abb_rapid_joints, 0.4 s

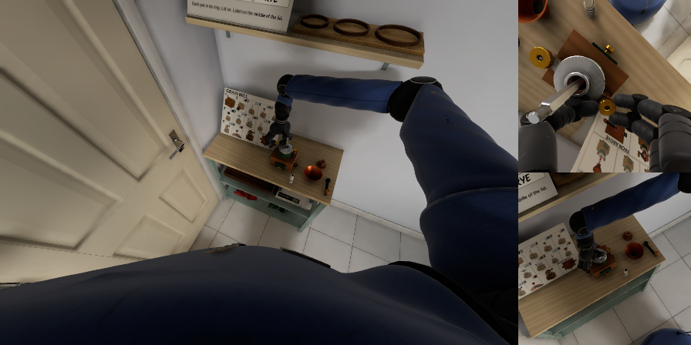R joints 78 18 -100 80 -74 -9 43, 808 -13 138, 0 1 -100, -32 95 1, 17, tips 0 -20 158, 15 22 160, -15 18 159. Torso joints 930. Base. Camera 127 4 929, 51 7 -86, 13 -99 0
MoveAbsJ [78.2,17.8,-100.1,79.9,-74.1,-8.8,43.2], vmax, fine, tool0;
g_MoveTo 17.1;
Set_thumb [0.0,-19.8,158.2];
Set_index [15.2,21.8,159.6];
Set_middle [-15.2,17.9,159.4];
Set_torso [929.5];
Set_base [0.0,0.0,0.0];

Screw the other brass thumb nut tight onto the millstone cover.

MoveAbsJ [81.9,16.8,-106.6,80.4,-69.6,-4.5,3.4], vmax, fine, tool0;
g_MoveTo 18.9;
Set_thumb [0.0,-19.9,157.3];
Set_index [15.2,22.4,158.9];
Set_middle [-15.2,18.4,158.9];
